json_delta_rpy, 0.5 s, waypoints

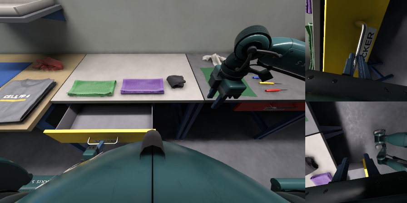R 377 -230 994, 1 0 -100, -100 1 -1, 40. L 309 276 703, 87 0 -49, -49 -1 -87, 12. Base. Head 0 50. Camera 107 0 1310, 64 0 -77, 0 -100 0

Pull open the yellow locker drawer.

{"right": {"position": {"x": -0.2, "y": -0.2, "z": 0.5}}, "left": {"position": {"x": -14.8, "y": 0.9, "z": 0.0}, "rotation": {"roll": 0.2, "pitch": 0.1, "yaw": 0.1}, "grip": 0.00}, "base": {"forward": 0.2, "left": 0.1, "turn_left": 0.0}}
